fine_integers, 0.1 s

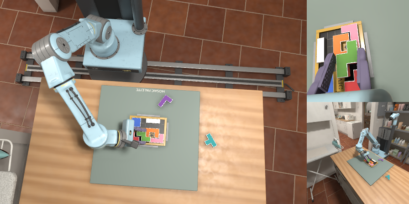R 582 268 66, -1 82 -57, 100 2 1, 38. Base. Camera 633 323 1028, -22 -2 -98, -8 100 -1
58153,26841,6583,-16230,-16577,-8533,3807,0,0,0

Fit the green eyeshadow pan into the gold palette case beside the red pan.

58102,26036,5685,-16311,-16558,-8605,2689,0,-4,-1
